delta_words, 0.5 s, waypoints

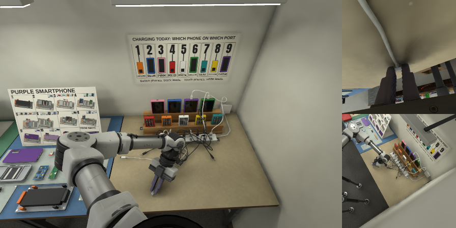R -69 709 276, -39 71 -59, 84 1 -54, 11. Base. Head -3 44. Camera 725, 0 69 72, 100 0 0

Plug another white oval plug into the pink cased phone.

R up 28 away 4 tipaway 1 tipright 1 close 11 B500500500
